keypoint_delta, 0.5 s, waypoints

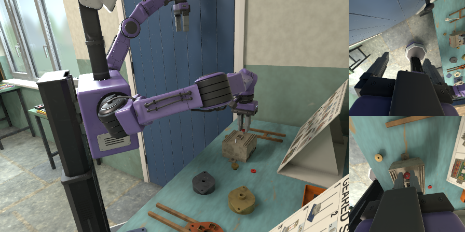R 261 444 904, 0 100 0, 81 0 -58, 19. L 39 40 1317, 0 100 0, 34 0 -94, 94. Base. Camera 543, -3 37 93, 100 8 0

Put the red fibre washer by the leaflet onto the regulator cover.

R499514500516500490486500511 L500500500 B500500500
